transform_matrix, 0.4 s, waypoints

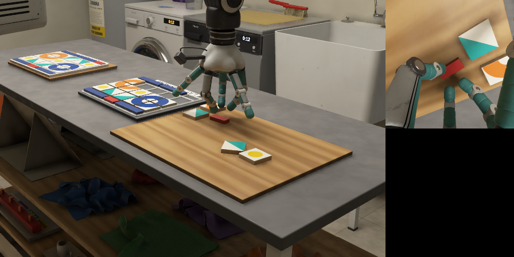R 572 -222 50, 1 0 -100, 98 -19 1, 29, tips 0 -22 146, 113 -36 129, 13 18 146, -14 18 147, -113 -36 129. Base. Camera -452 -782 436, 79 49 -36, 53 -85 1
matrix: 0.185 0.983 0.005 0.572 0.983 -0.185 -0.001 -0.222 0.000 0.005 -1.000 0.050; gripper: 0.029; thumb: 0.000 -0.022 0.146; index: 0.113 -0.036 0.129; middle: 0.013 0.018 0.146; ring: -0.014 0.018 0.147; little: -0.113 -0.036 0.129
base: 0.000 0.000 0.000

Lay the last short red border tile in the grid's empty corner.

matrix: 0.203 0.979 0.004 0.573 0.979 -0.203 -0.001 -0.220 0.000 0.004 -1.000 0.027; thumb: 0.000 -0.023 0.146; index: 0.113 -0.037 0.129; ring: -0.013 0.018 0.147
